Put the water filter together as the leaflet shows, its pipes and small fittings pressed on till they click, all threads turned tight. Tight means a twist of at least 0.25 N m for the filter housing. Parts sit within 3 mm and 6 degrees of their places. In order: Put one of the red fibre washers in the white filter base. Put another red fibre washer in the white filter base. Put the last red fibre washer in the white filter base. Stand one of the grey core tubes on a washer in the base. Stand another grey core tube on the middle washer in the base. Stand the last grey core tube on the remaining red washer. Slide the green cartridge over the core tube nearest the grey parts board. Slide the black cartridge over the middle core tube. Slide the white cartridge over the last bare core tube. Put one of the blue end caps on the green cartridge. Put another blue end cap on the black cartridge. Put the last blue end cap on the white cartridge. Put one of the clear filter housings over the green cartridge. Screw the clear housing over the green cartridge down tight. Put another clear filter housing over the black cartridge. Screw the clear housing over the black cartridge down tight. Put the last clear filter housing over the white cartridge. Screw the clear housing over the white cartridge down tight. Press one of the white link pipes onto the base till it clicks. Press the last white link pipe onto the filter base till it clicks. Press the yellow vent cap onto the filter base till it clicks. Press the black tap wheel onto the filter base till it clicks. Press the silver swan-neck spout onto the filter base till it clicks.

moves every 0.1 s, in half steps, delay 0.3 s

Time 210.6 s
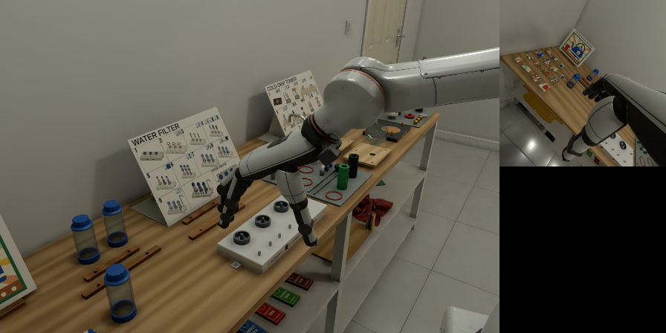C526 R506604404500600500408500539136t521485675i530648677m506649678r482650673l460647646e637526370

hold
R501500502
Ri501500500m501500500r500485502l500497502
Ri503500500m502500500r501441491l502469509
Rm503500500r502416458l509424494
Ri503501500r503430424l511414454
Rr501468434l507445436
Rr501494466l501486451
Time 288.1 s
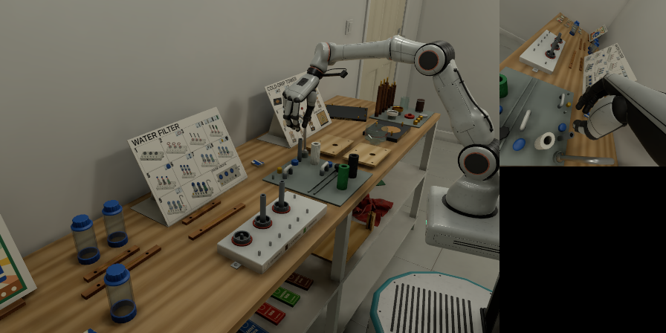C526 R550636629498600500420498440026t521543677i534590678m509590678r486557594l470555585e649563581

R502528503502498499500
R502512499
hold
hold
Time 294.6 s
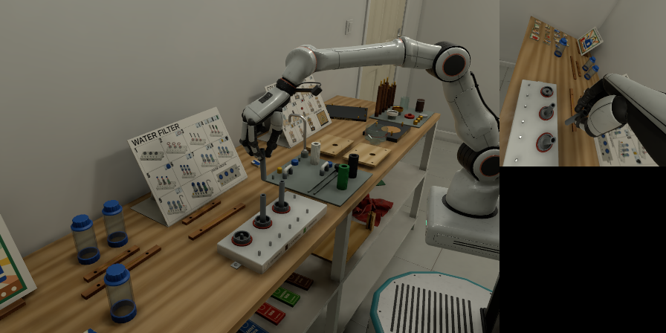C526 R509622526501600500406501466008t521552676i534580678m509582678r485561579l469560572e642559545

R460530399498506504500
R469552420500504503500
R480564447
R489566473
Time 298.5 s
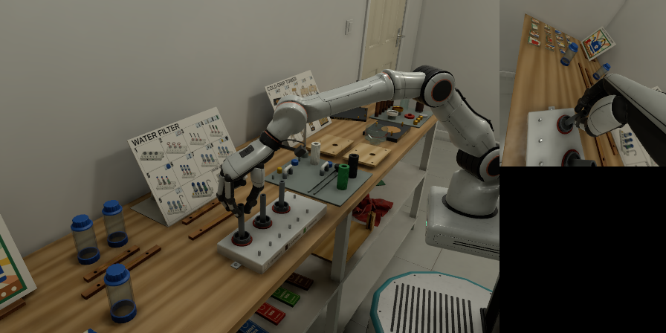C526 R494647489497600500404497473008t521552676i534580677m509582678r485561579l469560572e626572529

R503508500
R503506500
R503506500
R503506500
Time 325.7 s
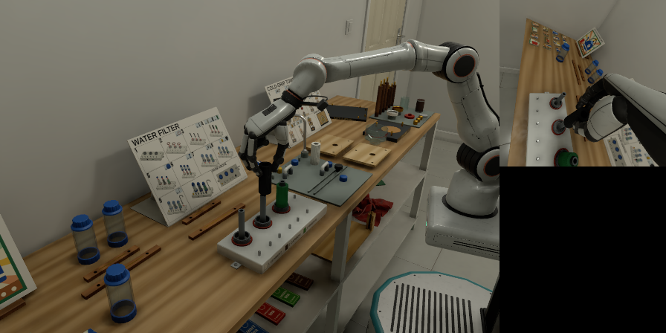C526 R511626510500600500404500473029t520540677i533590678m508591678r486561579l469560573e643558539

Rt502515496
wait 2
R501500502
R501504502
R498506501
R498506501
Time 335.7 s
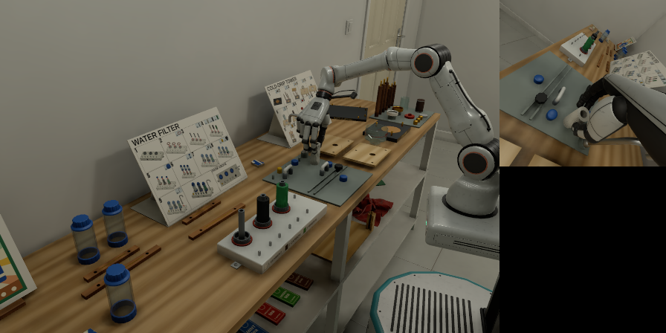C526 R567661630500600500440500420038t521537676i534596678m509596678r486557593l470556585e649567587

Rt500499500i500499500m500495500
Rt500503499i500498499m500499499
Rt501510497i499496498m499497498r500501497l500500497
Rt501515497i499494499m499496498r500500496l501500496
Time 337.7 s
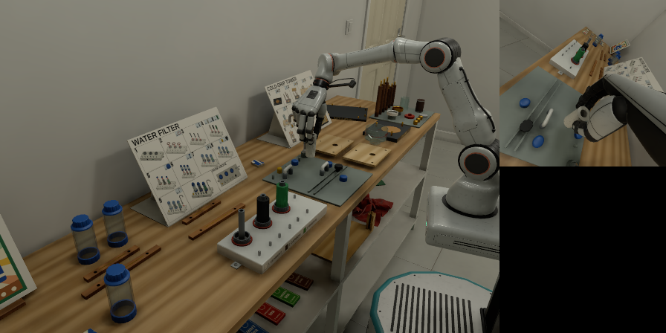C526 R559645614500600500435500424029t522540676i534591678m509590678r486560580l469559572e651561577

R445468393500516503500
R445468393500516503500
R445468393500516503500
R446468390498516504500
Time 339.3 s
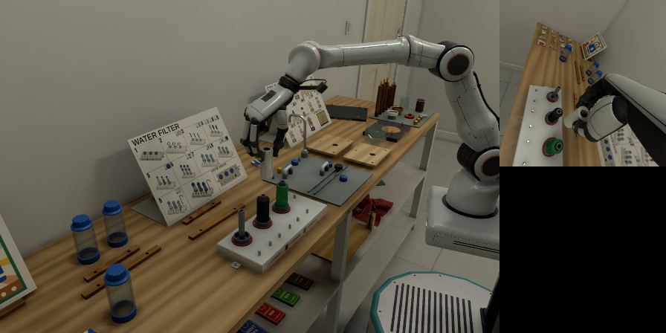C526 R511618519502600500407502463029t522540676i534591678m509590678r485561579l469559572e643558543

R459504418500508503500
R468526436
R479542460500502503500
R491544482
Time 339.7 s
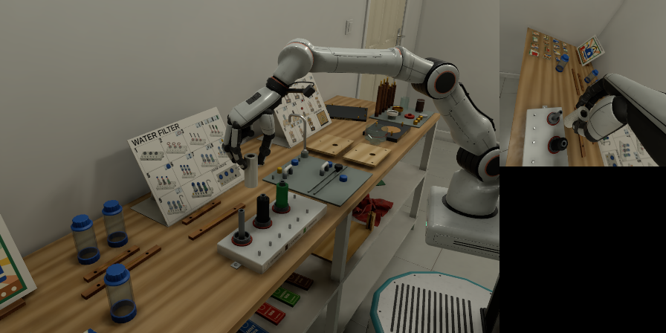C526 R499614497501600500404501472029t521541676i534591678m509591678r485561579l469559572e630568534

R498536494
R501524502
hold
hold
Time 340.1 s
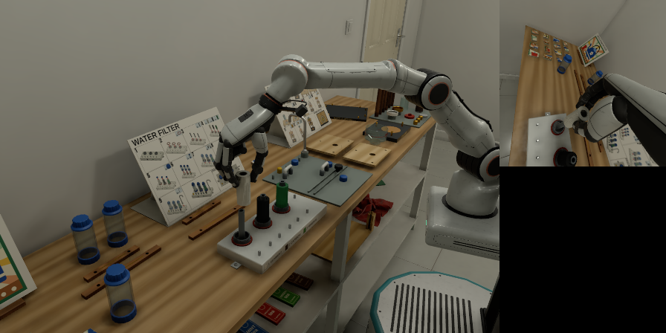C526 R495623488501600500404501473029t521541676i534591678m509591678r485561579l469559572e624574529

R503496500
hold
hold
hold
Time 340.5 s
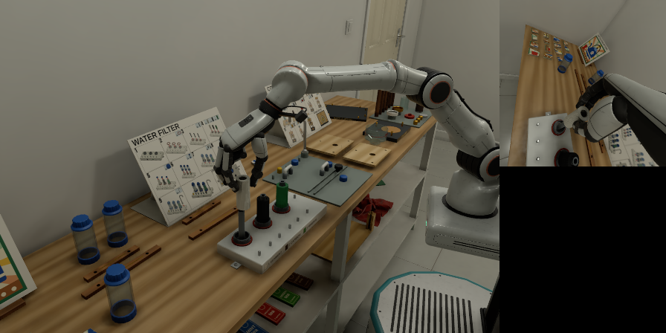C526 R495626488500600500404500473029t521541676i534591678m509591678r485561579l469559572e625573529

hold
hold
R505496504
hold
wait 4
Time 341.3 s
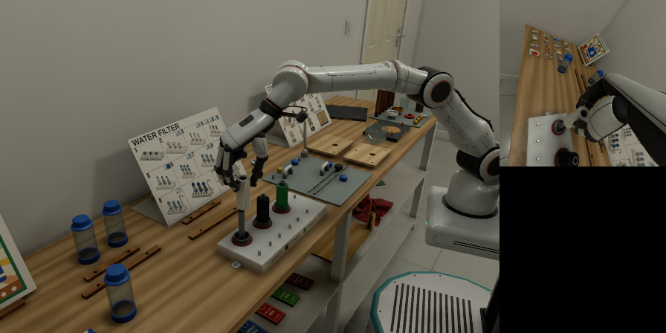C526 R495626489500600500404500473029t521541676i534591678m509591678r485561579l469559572e625573529

hold
R501498502
R500502503498500501500t502513497
R501506504
R501508504498500504500
R500508503
R500506503
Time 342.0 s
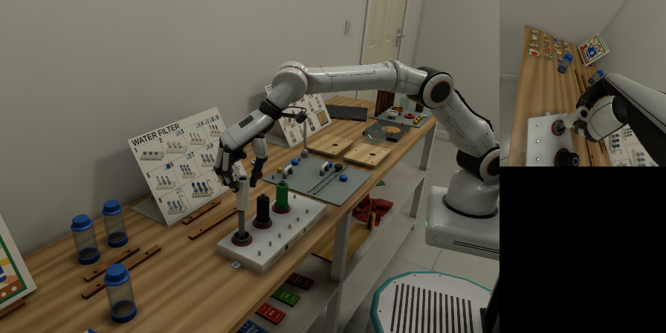C526 R495626489500600499404500473029t521541676i534591678m509591678r485561579l469559572e625573529

R500508503
R500508503
R501508502
R504506502
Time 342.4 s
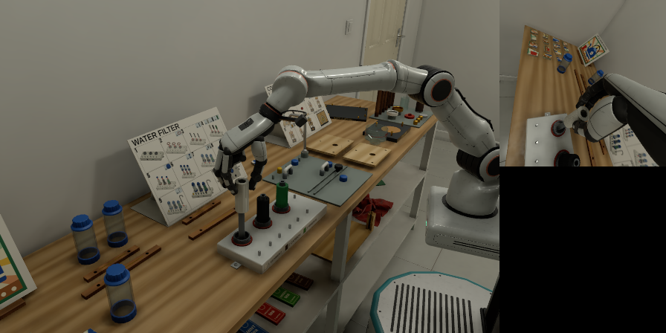C526 R494629489498600499404498473029t521541676i534591678m509591678r485561579l469559572e626572530

R504504502
hold
hold
hold
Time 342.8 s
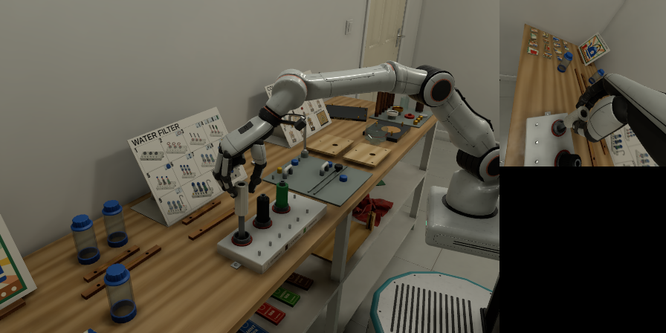C526 R494631489498600499404498473029t521541676i534591678m509591678r485561579l469559572e626572530

R503516500
R503536500
R503552500
R503556500
R504556502
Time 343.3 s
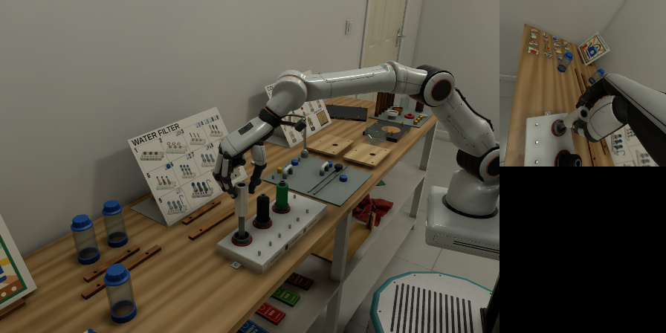C526 R494632490498600499404498473029t521541676i534591678m509591678r485561579l469559572e626572530

R504552502
R503540500
R503532500
R503524500
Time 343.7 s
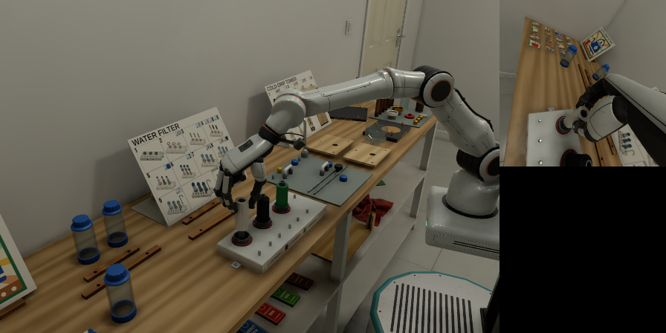C526 R494646489499600499404498473029t521541676i534591678m509591678r485561579l469559572e625573530

R501516502
hold
R504500502
hold
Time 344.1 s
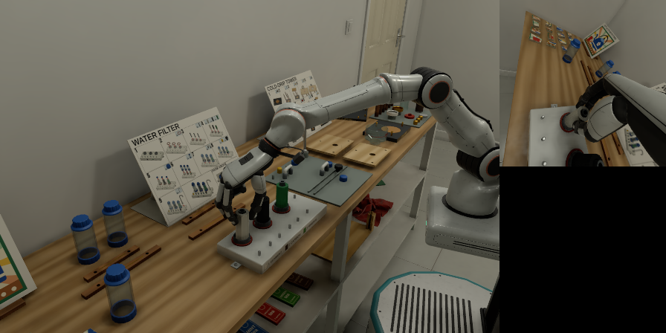C526 R494653489499600499404498473029t521541676i534591678m509591678r485561579l469559572e625574530

hold
Rt501510498i499494498m500495498
Rt500503499i500498499m500498499
Rt500499500i500501500m500501500
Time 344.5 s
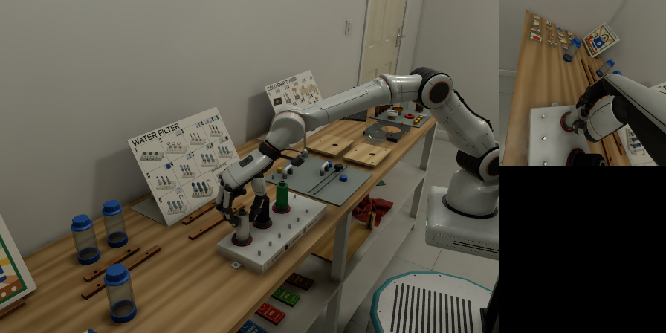C526 R494654490498600499404498473029t521541676i534591678m509591678r485561579l469559572e625574530

Rt500499500i500502500m500502500
Rt500499500i500502500m500502500
Rt500498500i500502500m500502500
Rt500494500i500506500m500506500r500499502l500499502
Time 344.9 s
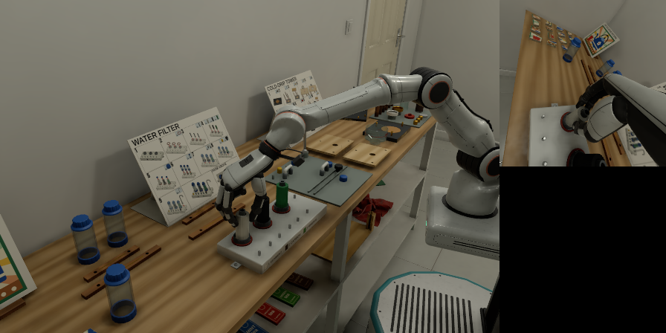C526 R494654490498600499404498473031t521539676i534591678m509591678r485561579l469559572e625574530

Rt500495500m500506500r500500505
Rt500497500r500497508l501497507
Rr500499504l501499504
Rr501496506l501498507
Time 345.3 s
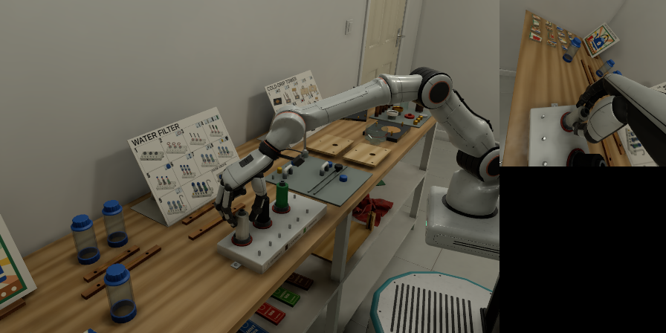C526 R494654490498600499404498473037t521536676i534595678m509595678r485561580l469559573e625574530

Rr500498507l501499506
hold
Rr500500503
Rr500500501l501500501
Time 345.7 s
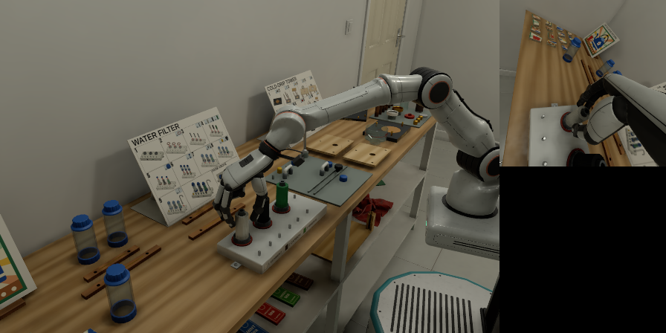C526 R494654490498600499404498473044t521533676i534599678m509599678r486557588l469556580e625574530

R501494502
R501474502
R504452502
R508426504
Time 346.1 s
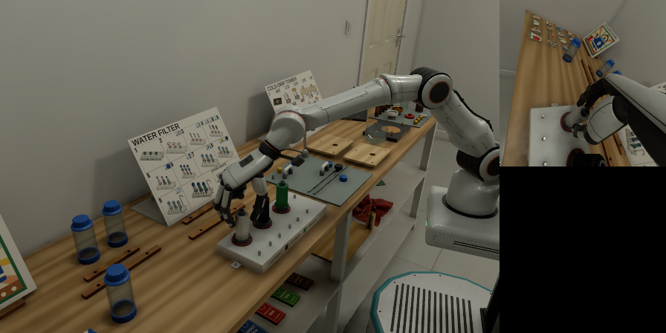C526 R494654490498600499404498473044t521533676i534599678m509599678r486557593l470555584e625574530

R515416513
R538420539500496500500
R561434566500492500500
R580462584500490500500
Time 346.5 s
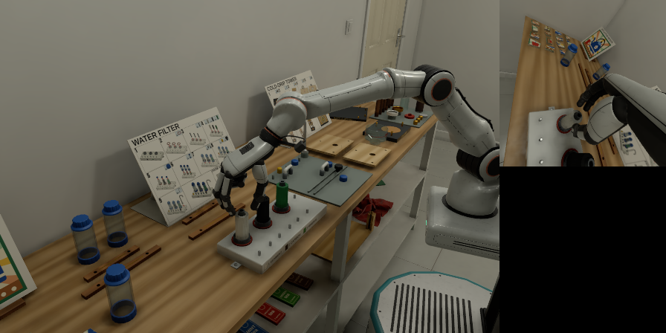C526 R496641491498600499404498473044t521533676i534599678m509599678r486557593l470555584e627571531

R587492590500486497500
R588512591502484496500
R587516592502484496500
R588518591499482496500
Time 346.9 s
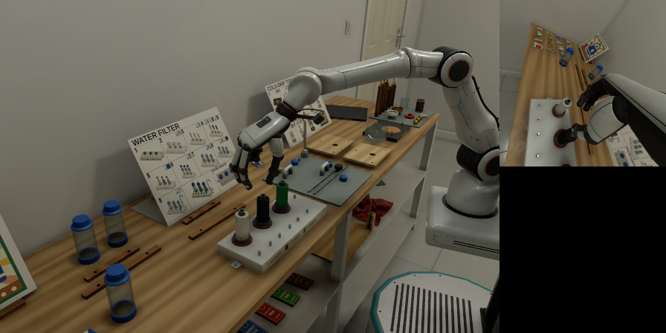C526 R508632505497600499406497467044t521533676i534599678m509599678r486557593l470555584e639561537

R589518593499480496500
R591518594502480496500
R589518593502482496500
R589520593501480494500
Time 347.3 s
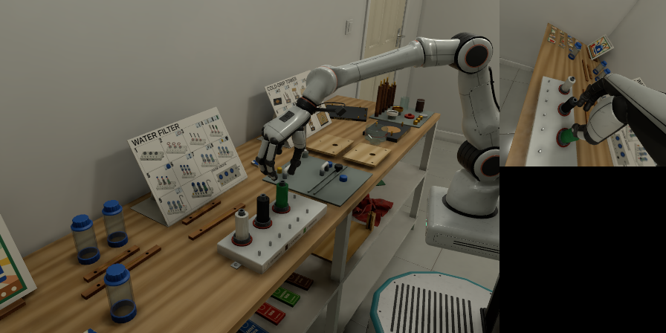C526 R526635524497600498411497455044t521533676i534599678m509599678r486557593l470555584e655553544

R588520591501480494500
R588520591502480496500
R589520593502480496500
R588520591501480494500
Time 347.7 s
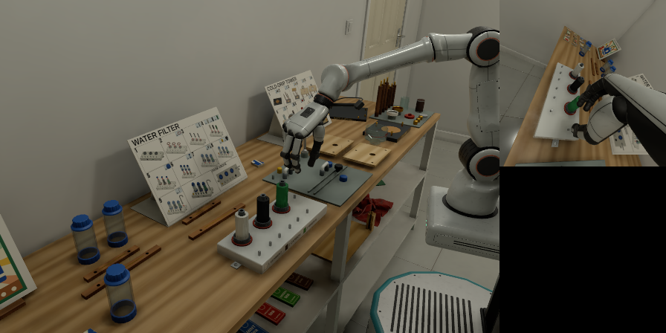C526 R545639544497600499418497442044t521533676i534599678m509599678r486557593l470555584e667549548

R588520591501482494500
R588522591502482493500
R587524590502484493500
R583532588501486494500
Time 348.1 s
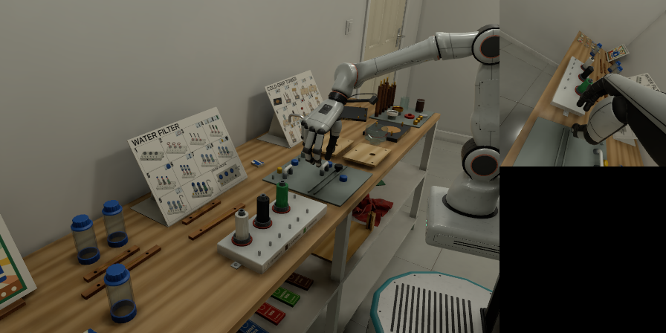C526 R564643564497600499428497431044t521533676i534599678m509599678r486557593l470555584e674548550

R577544580501486494500
R562556563501488494500
R547564547504492495500
R532566531
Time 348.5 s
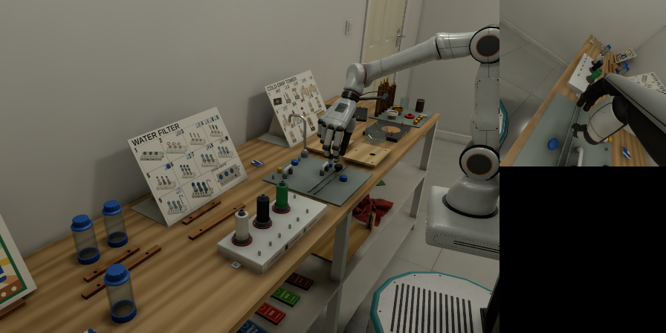C526 R581649583497600499436498423044t521533676i534599678m509599678r486557593l470555584e675548553

R518558517
R511550507500500497500
R504536502
R502518499
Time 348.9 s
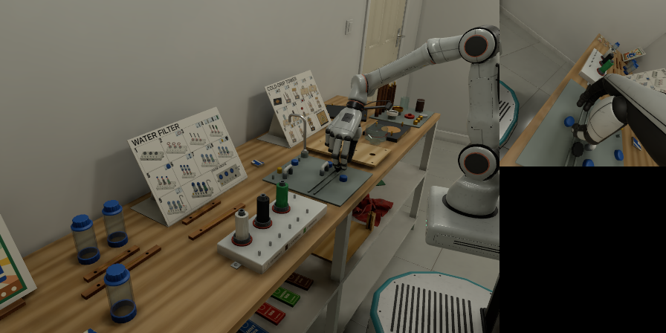C526 R590662592499600500440499420044t521533676i534599678m509599678r486557593l470555584e671549559

hold
hold
hold
hold
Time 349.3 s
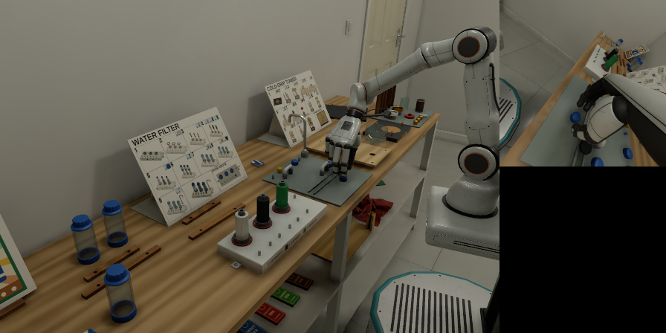C526 R590669593500600499440500420044t521533676i534599678m509599678r486557593l470555584e668550563

hold
hold
R500500500
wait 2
R502500499
hold
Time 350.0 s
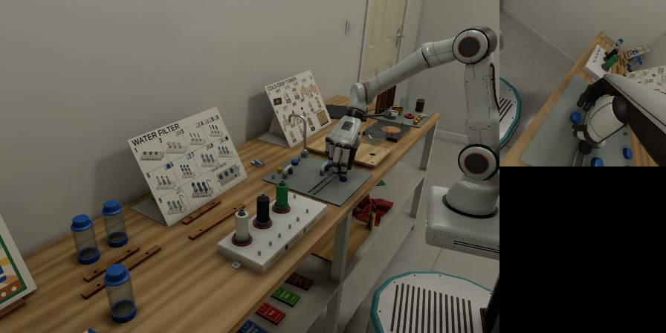C526 R590669593500600500440500420044t521533676i534599678m509599678r486557593l470555584e668550563

R500502497t500502500i500497500m500497500
R498512497i499499500m500499500
R495526496t501507499i499497499m500497499r500501498l500500498
R498528497t501500500i500499500m500499500r500501500l500500501
R500522500t500504499i500497499m500497499r500500499l500500499
R502512499t500499501i500500501m500500501r500500501l500500501
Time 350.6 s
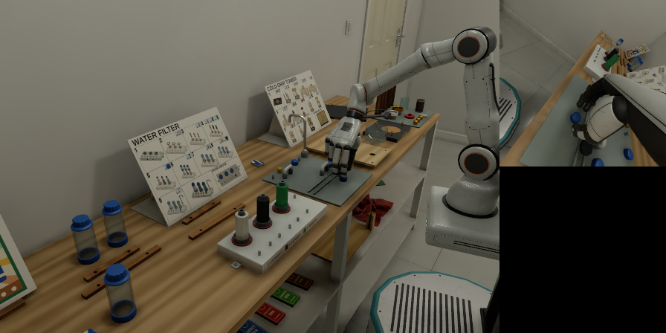C526 R590670593500600500440500420041t521535676i534597678m509597678r486557593l470555584e668551563

Rt500502500i499500500m500499500
Rt500507499i500497500m500497499r500501497l501501497
Rt500499500i501500500m500501500r500500501l501500500
Rt499500501i501499501m500498501
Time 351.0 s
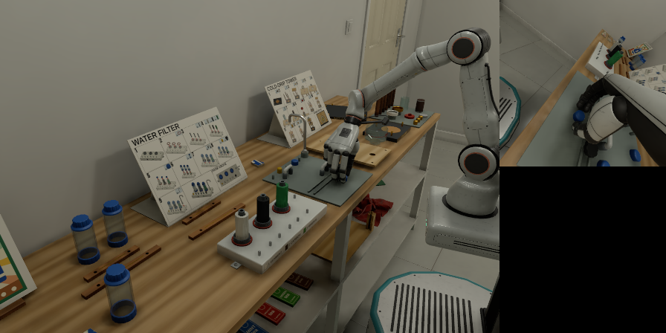C526 R589676592500600500440500420036t522538676i533595677m509595677r486557593l470555584e665552565

Rt499501501i500496500m500497501
Ri500495500l500500501
Rt500505500i500494500m500494500
Rt500505500i500495500m500495500
